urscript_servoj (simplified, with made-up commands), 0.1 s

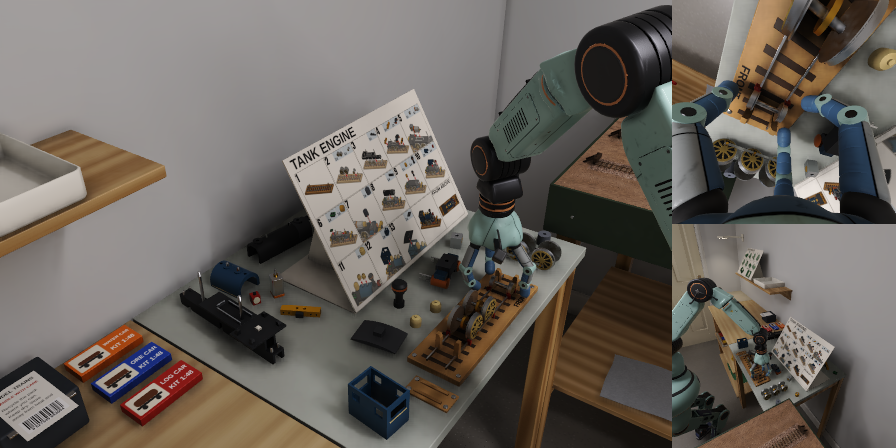R joints 52 27 105 8 41 -35, 273 -394 35, -3 -5 -100, 93 -38 -1, 67, tips 0 -63 147, 26 16 147, -26 15 147. Torso joints 203. Base. Camera 273 597 744, 24 -82 -52, -96 -26 -3
servoj([0.9012, 0.4726, 1.8253, 0.1318, 0.7187, -0.6061])
rq_move(134)
set_thumb([0.000, -0.063, 0.147])
set_index([0.026, 0.016, 0.147])
set_middle([-0.026, 0.015, 0.147])
set_torso([0.203])
set_base([0.000, 0.000, 0.0000])

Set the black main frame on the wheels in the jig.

rq_move(60)
set_thumb([0.000, -0.071, 0.146])
set_index([0.050, 0.029, 0.147])
set_middle([-0.050, 0.028, 0.146])
